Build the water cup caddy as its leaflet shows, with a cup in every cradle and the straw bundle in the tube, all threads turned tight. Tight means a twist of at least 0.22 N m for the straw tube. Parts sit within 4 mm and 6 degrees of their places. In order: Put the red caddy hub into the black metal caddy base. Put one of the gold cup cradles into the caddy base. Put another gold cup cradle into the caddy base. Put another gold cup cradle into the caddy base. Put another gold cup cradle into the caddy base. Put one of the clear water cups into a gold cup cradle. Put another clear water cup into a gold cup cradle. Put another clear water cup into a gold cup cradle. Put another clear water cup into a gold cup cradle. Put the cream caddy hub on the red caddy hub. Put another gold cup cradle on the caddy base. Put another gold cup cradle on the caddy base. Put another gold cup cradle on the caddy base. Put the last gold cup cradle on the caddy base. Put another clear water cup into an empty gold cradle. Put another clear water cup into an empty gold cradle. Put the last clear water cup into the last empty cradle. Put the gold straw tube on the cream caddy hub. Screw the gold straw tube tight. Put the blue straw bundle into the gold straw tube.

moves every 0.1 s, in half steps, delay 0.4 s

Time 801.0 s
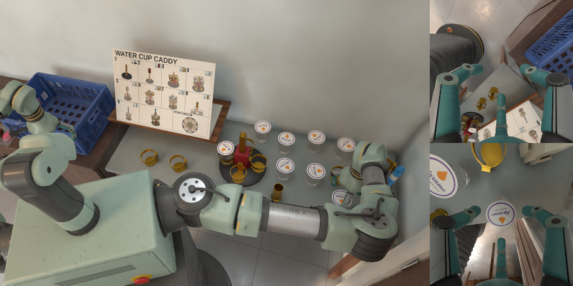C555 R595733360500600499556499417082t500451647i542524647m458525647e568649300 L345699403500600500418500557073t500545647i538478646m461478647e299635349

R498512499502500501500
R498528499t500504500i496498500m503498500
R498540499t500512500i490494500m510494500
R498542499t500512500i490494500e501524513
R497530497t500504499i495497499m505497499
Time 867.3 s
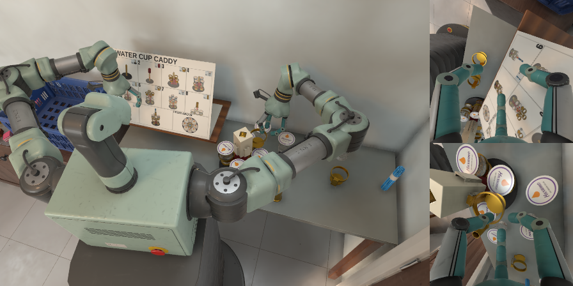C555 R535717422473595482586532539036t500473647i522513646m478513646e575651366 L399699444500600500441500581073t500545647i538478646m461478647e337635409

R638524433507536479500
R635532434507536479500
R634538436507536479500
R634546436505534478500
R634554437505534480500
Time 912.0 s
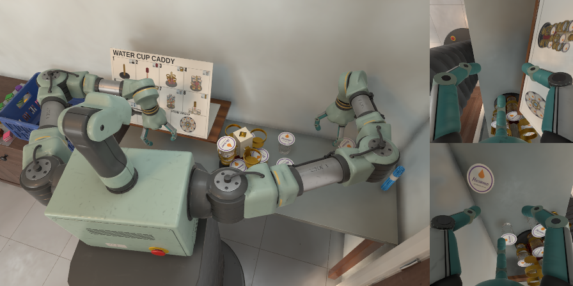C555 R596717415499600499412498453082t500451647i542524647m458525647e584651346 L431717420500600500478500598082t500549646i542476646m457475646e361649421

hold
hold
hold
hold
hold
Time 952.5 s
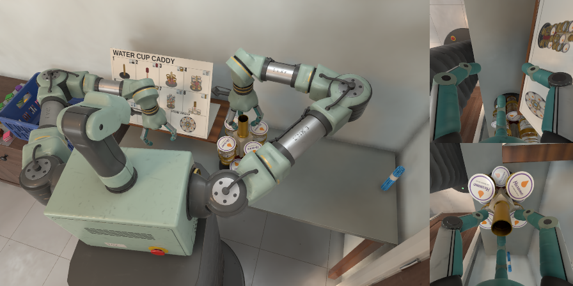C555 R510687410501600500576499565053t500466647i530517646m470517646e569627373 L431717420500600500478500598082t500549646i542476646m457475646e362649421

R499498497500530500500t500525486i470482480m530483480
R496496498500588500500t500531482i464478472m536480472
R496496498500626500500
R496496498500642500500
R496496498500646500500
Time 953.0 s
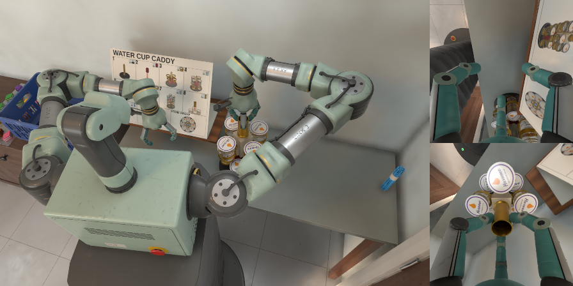C555 R510687410501600500505500600030t500478645i520512645m480511645e569624372 L431717420500600500478500598082t500549646i542476646m457475646e362649421

R498496499500648500500
R498496499500648500500
R498496499500648500500
R498496499501648498500
R498496499501648498500
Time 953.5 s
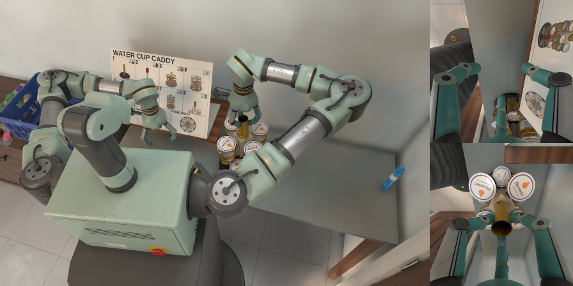C555 R510688410500600500580500560028t500479645i520511645m481511645e569627373 L431717420500600500478500598082t500549646i542476646m457475646e362649421

R498496499500648500500
R498496499500646500500
R500496500500648500500
R501496498500648500500
R499496497500648500500
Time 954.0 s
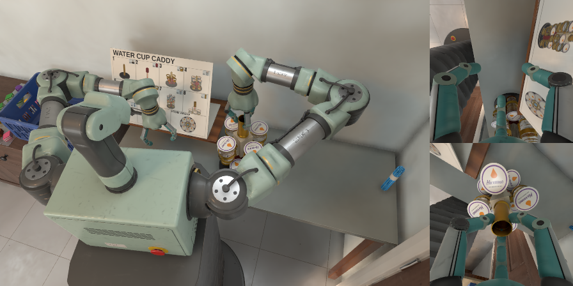C555 R510688410500600500593500463028t500479645i520511645m481511645e570632374 L431717420500600500478500598082t500549646i542476646m457475646e362649421

R501496498500648500500
R499496497498648499500
R499496497498648499500
R499496497500648500500
R500496496500646500500
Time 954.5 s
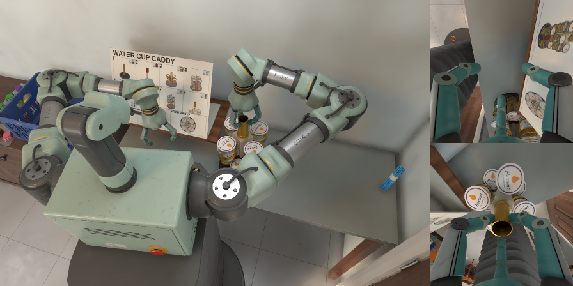C555 R510688410499600500516500401028t500479645i520511645m481511645e570637374 L431717420500600500478500598082t500549646i542476646m457475646e362649421

R500496496500646500500
R500496496500648500500
R500496496500648500500
R498496495500648500500
R497496497500648500500i464479472m534478473
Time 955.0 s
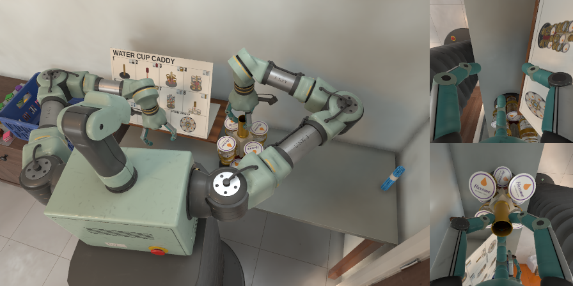C555 R510688410499600500431500428028t500479645i520511645m481511645e570643375 L431717420500600500478500598082t500549646i542476646m457475646e362649421

R497496497500648500500
R497496497500648500500e491526509
R497496497500636500500
R497496497500598500500
hold
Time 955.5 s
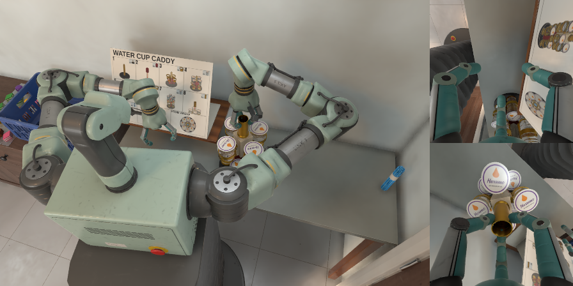C555 R511688410500600501405500532028t500479645i520511645m481511645e569649376 L431717420500600500478500598082t500549646i542476646m457475646e362649421

hold
hold
hold
Rt500527484i466479474m533480475
Rt500514494i482489490m518489491
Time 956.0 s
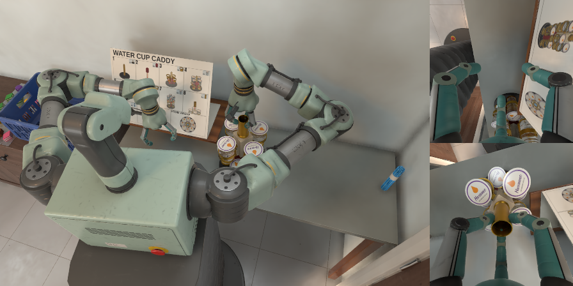C555 R510688410500600501450500587028t500479645i519512645m481511645e567654378 L431717420500600500478500598082t500549646i542476646m457475646e362649421

Rt500499500i500500501m500500501
Rt500498500i501501500m499501500
Rt500498500i502501500m498501500
Rt500497499i502501499m498501499
Rt500492500i507504500m493504500
Rt500491501i507504501m492505501
Ri506503501m494504501
hold
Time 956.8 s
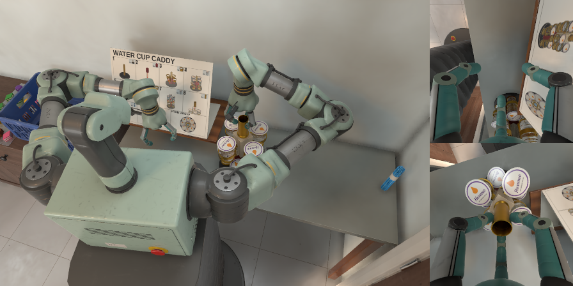C555 R510688410500600501451499587033t500476646i522513646m478512646e567654378 L431717420500600500478500598082t500549646i542476646m457475646e362649421

hold
R499496497500472500500t500499500m499500500
R499496497500428500500
R501496498500388500500
R498498499500364500500
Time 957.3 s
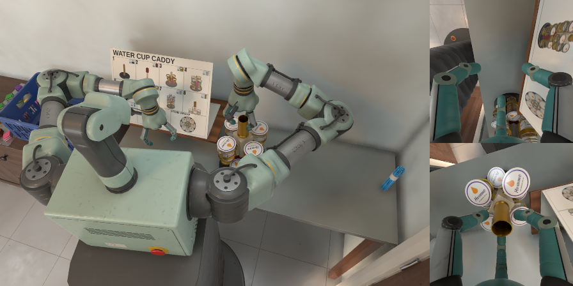C555 R510688410500600501451500587051t500467646i529517646m471517646e567654378 L431717420500600500478500598082t500549646i542476646m457475646e362649421

R498498499500356500500
R498498499500354500500
R498496499500354500500
R498496499500354500500
R498496499500352500500
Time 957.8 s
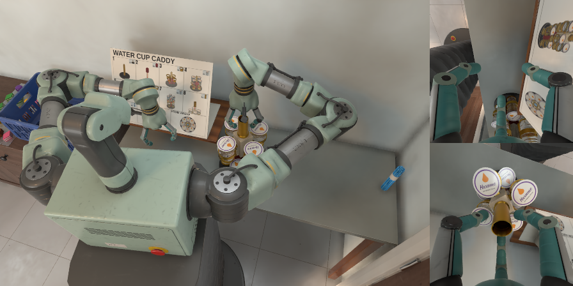C555 R511688410500600500415500553052t500466646i529517646m470517646e568650377 L431717420500600500478500598082t500549646i542476646m457475646e362649421

R498498499500352500500
R499498497502352501500
R497498497502354501500
R497496497500354500500
R496496498500352500500
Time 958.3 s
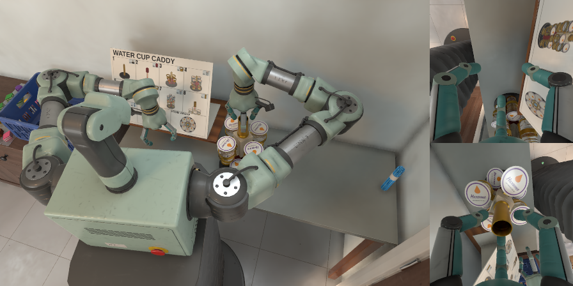C555 R510688410500600500416500446052t500466646i529517646m470517646e570643375 L431717420500600500478500598082t500549646i542476646m457475646e362649421

R496496498500352500500
R496496498500352500500
R496498498500352500500
R497498497500352500500
R499498497500354500500
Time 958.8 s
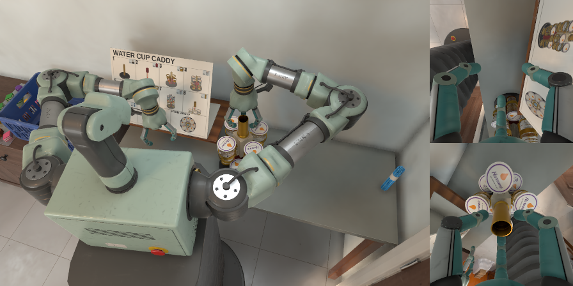C555 R510688410500600500492500400052t500466646i529517646m470517646e570637374 L431717420500600500478500598082t500549646i542476646m457475646e362649421

R499496497500354500500
R499496497500354500500
R497496497500352500500
R497498497500352500500
R497498497500352500500
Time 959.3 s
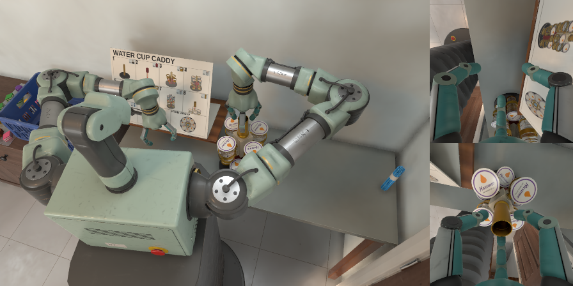C555 R510688410500600499587499450052t500466646i529517646m470517646e570632374 L431717420500600500478500598082t500549646i542476646m457475646e362649421

R500498496499352502500
R499496497499352502500m501500500
R499496497500352500500t500508500i492496500m508496500
R499496497500354500500t500511500i490494500m510494500
R499498497500382500500t500511500i490494500m510494500
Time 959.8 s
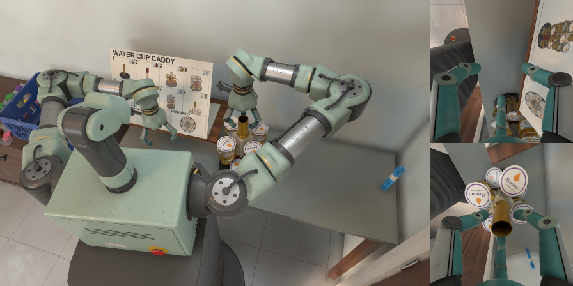C555 R510688410501600500592499539052t500466646i529517646m470517646e569627373 L431717420500600500478500598082t500549646i542476646m457475646e362649421

R499498497500426500500t500504499i494496498m506496498
R499498497500494500500t500514494i481489490m519489490
R497498497500562500500t500525486i469481477m532483477
R497496497500610500500t500529483i464479472m537481472
R497496497500636500500t500529483i464479472m536480472
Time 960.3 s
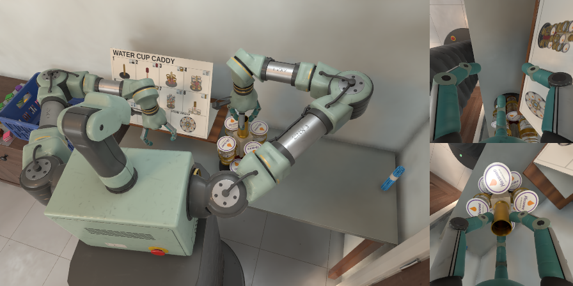C555 R510688410500600500511500599033t500476646i521512647m479512647e569623372 L431717420500600500478500598082t500549646i542476646m457475646e362649421

R496496498500644500500i464479472
R496496498500646500500
R496496498501648498500
R496496498501648498500
R498494499501648498500
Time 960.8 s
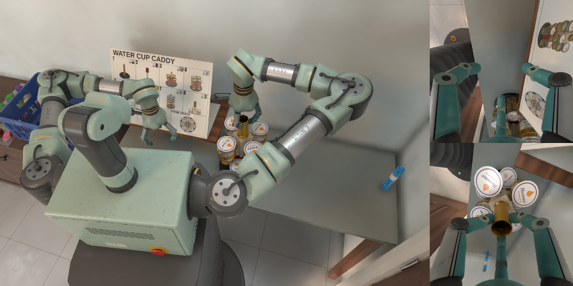C555 R510688410500600500558500582028t500478645i520511645m481511645e569625372 L431717420500600500478500598082t500549646i542476646m457475646e362649421

R498496499500648500500
R498496499500648500500
R498496499500648500500
R498496499500648500500
R498496499500648500500
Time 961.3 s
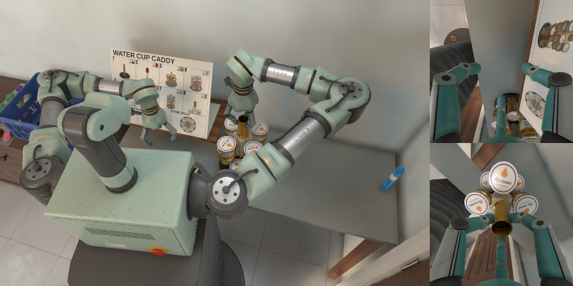C555 R510688410501600500600499493028t500478645i519511645m481511645e569629373 L431717420500600500478500598082t500549646i542476646m457475646e362649421

R498496499500648500500
R499496497500648500500
R499496497500648500500
R499496497500648500500
R499496497500648500500
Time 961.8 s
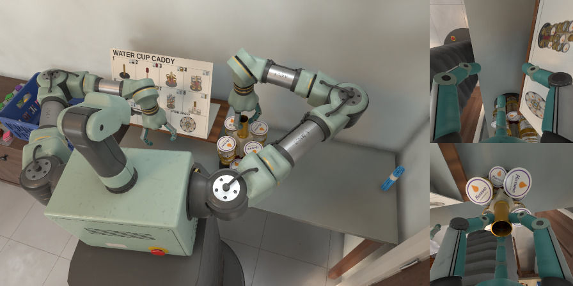C555 R510688410500600499545500411028t500478645i519511645m481511645e570635374 L431717420500600500478500598082t500549646i542476646m457475646e362649421

R499496497498646499500
R499496497498646499500
R499496497500648500500
R499496497500648500500
R500496496500648500500
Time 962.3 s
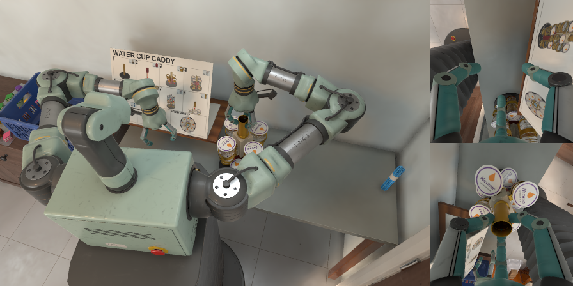C555 R510688410499600500447500415028t500478645i519511645m481511645e570640375 L431717420500600500478500598082t500549646i542476646m457475646e362649421

R500496496500648500500
R499496497500648500500
R497496497500648500500
R497496497500646500500
R497496497500618500500
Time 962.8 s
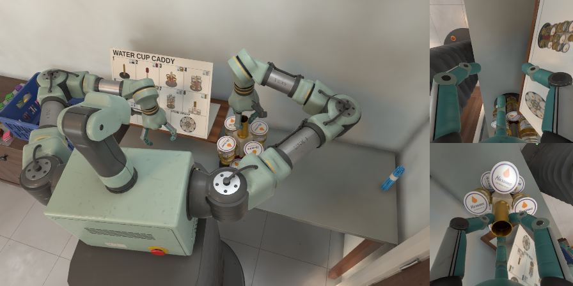C555 R510688410499600500400499501028t500479645i519511645m481511645e569646376 L431717420500600500478500598082t500549646i542476646m457475646e362649421

R497496497500574500500
hold
R497496497500512500500
hold
hold
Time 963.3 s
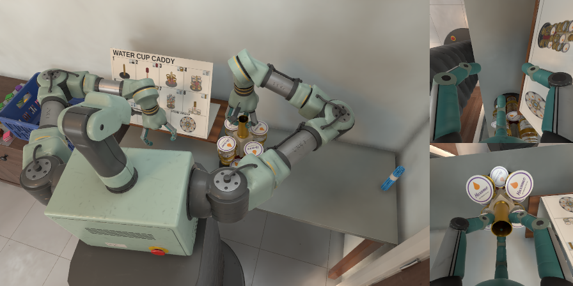C555 R510688410500600501439499579028t500479645i519511645m481511645e568653377 L431717420500600500478500598082t500549646i542476646m457475646e362649421

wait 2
Rt500526485i465480474m534481475
Rt500513494i481489490m518490491
Rt500499500i500500501m501500500
Rt500498500i501501500m499501500
R499496497t500498500i502501500m498501500
Rt500497499i503501499m498501499
Rt500492501i508504500m493504500
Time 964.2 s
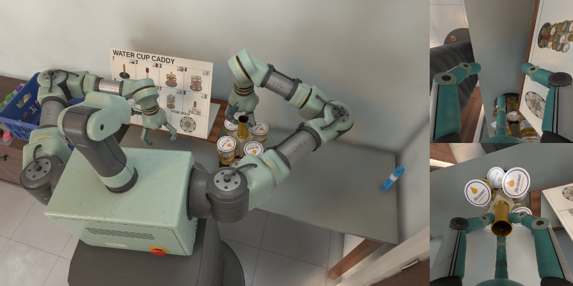C555 R510688410500600501451499587029t500478645i520511646m480511646e567654378 L431717420500600500478500598082t500549646i542476646m457475646e362649421

Rt500492501m492505500
Rm494504501
Rt500497501
Rt500498501
R499498497500472500500
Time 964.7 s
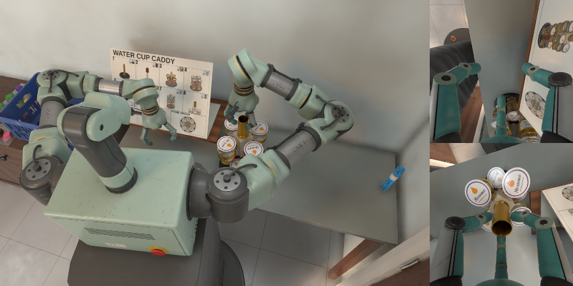C555 R510688410500600500451499587043t500471645i526515646m475514646e567654378 L431717420500600500478500598082t500549646i542476646m457475646e362649421

R499498497500426500500
R499498497500386500500
R498496499500364500500
R498496499500358500500
R498496499502354501500
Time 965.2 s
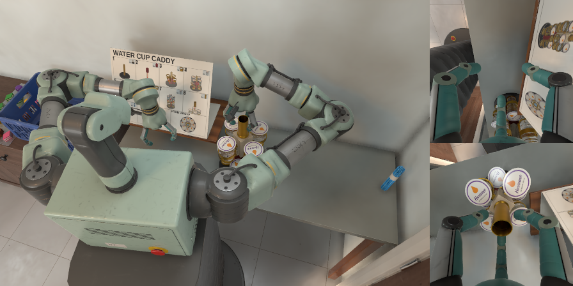C555 R511688410500600500445500584052t500466647i529517646m471517646e568654377 L431717420500600500478500598082t500549646i542476646m457475646e362649421

R498496499502354501500
R498498499502352501500
R498498499500352500500
R498498499500352500500
R496496498500354500500
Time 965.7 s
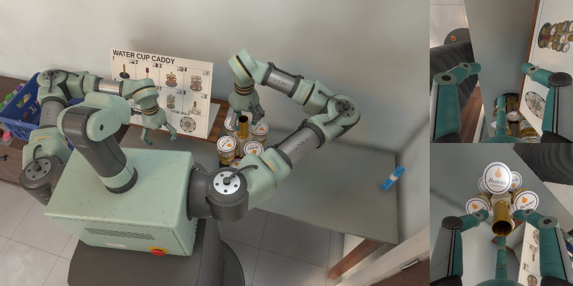C555 R511688410500600500401500515052t500466647i529517646m471517646e569647376 L431717420500600500478500598082t500549646i542476646m457475646e362649421

R497496497500354500500
R497496497502354501500
R497498497502352501500
R498498499502352501500
R496498498500352500500
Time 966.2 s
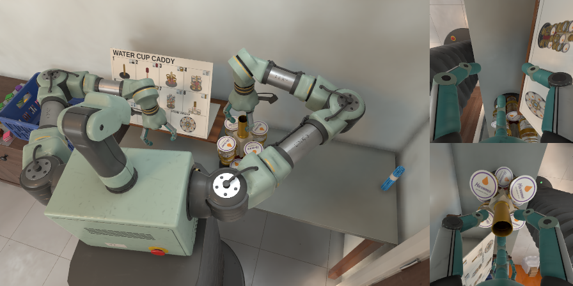C555 R510688410499600499444499417052t500466647i529517646m471517646e570641375 L431717420500600500478500598082t500549646i542476646m457475646e362649421

R496496498500352500500
R497496497500352500500
R497496497502354501500
R497498497500354500500
R499496497502354501500
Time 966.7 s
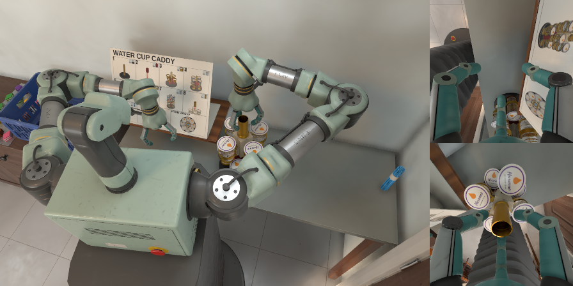C555 R510688411500600499542500409052t500466647i529517646m471517646e570635374 L431717420500600500478500598082t500549646i542476646m457475646e362649421

R499498497500352500500
R499496497500352500500
R499498497500352500500
R498498495500352500500
R499496497502352501500t500501500
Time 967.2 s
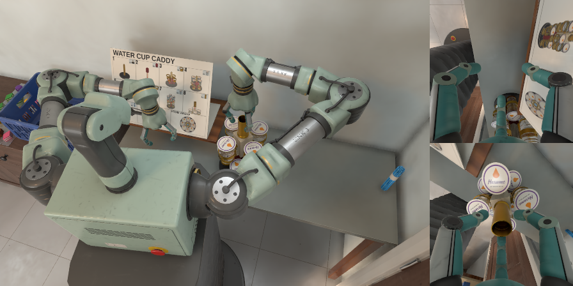C555 R510688410500600500599500489052t500466647i529517646m471517646e569630374 L431717420500600500478500598082t500549646i542476646m457475646e362649421

R499496497500352500500t500510500i493496500m508495500
R499496497500354500500t500512500i490495500m510494500
R499498497500382500500t500508500i490495500m510494500
R499498497500426500500t500505500i496498500m504497500
R499498497500494500500t500502499i500499499m501499499
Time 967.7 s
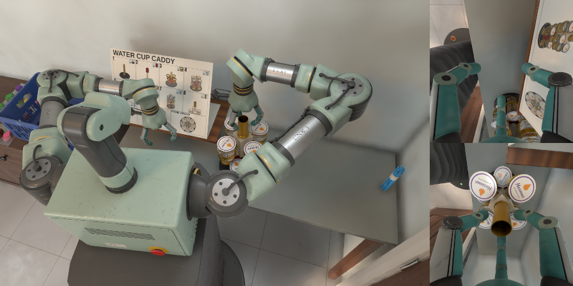C555 R510688410500600500568500573052t500466647i529517646m471517646e569626373 L431717420500600500478500598082t500549646i542476646m457475646e362649421

R497498497500562500500t500515494i485490492m517491492
R496498498500610500500t500525487i472482482m529484481
R496498498500636500500t500528485i468481478m532481477
R496496498500644500500t500526485i469482479m531482478
R498496499500646500500t500525486i470483480m530483479
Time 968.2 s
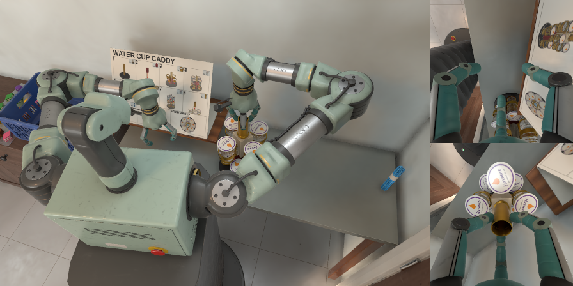C555 R510688410500600500509500600033t500476647i521513646m479512647e569623372 L431717420500600500478500598082t500549646i542476646m457475646e362649421

R498496499501648498500m529483480
R498496499501648498500t500524487
R498496499501648498500
R498496499500648500500
R500496500500648500500
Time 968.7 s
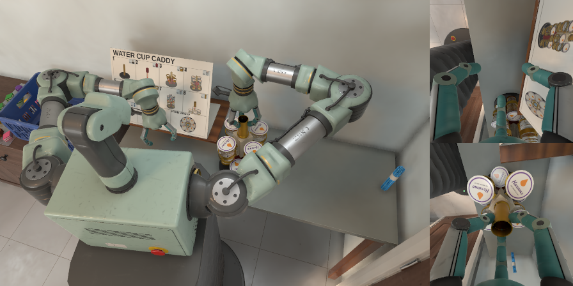C555 R510688410500600500580500561029t500479646i520512645m481512646e569627373 L431717420500600500478500598082t500549646i542476646m457475646e362649421

R500496500500648500500
R500496500500648500500
R500496500500648500500
R501496498500648500500
R501496498500648500500
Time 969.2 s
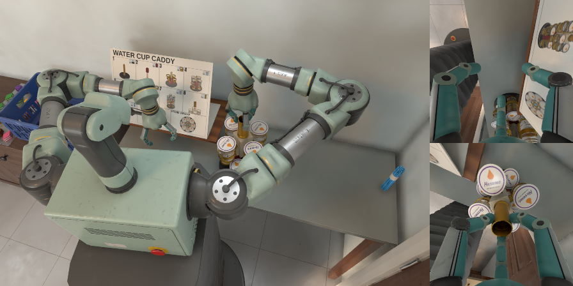C555 R510688410500600499589500454029t500479646i520512645m481511646e570632374 L431717420500600500478500598082t500549646i542476646m457475646e362649421

R499496497500648500500
R499496497500648500500
R499496497498648499500
R499496497498646499500
R499496497498646499500
